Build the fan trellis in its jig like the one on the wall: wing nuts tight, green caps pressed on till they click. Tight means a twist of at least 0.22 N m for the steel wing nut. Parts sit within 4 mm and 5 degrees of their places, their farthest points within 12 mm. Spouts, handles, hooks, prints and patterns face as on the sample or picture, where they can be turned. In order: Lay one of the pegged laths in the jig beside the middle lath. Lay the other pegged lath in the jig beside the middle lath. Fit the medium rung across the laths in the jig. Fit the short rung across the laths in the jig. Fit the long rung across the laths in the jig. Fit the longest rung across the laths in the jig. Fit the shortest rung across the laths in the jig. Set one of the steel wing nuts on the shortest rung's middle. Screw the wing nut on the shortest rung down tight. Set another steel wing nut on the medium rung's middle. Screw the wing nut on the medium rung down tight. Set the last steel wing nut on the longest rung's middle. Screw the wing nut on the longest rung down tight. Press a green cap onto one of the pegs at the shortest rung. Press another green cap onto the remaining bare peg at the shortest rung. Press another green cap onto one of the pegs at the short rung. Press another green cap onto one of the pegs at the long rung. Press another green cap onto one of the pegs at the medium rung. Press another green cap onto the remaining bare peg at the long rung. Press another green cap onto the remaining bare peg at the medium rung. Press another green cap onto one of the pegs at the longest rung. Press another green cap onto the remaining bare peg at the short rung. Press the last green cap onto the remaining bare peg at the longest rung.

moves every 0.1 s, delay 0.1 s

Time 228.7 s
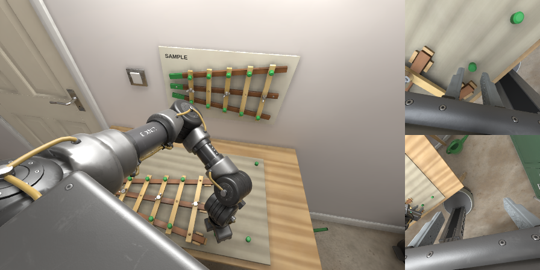C546 R629562268500600500584500445110e627488205 L513681303500600501529500404031e485589351 E533547

L499505500
L499511500
L499517500499500500500
L500520500
L500518500
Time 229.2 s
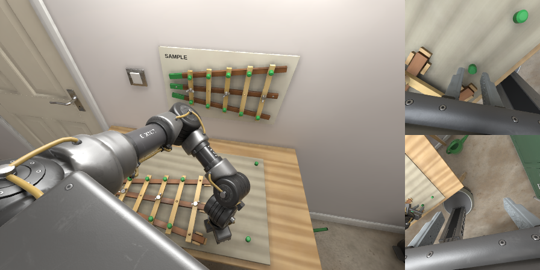C546 R629562268500600500584500445110e627488205 L513684303500600500529500404031e483591351 E533547

L500513500
L500507500
hold
hold
L500500500500500500469
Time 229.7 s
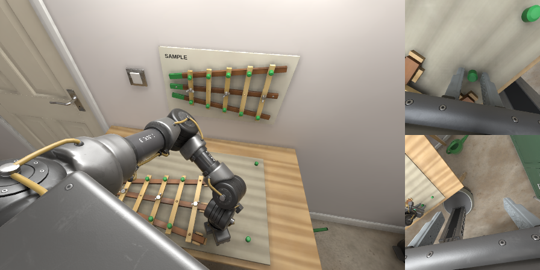C546 R629562268500600500584500445110e627488205 L513690303500600500529500404031e481595349 E533547

hold
hold
hold
hold
hold
L499492500
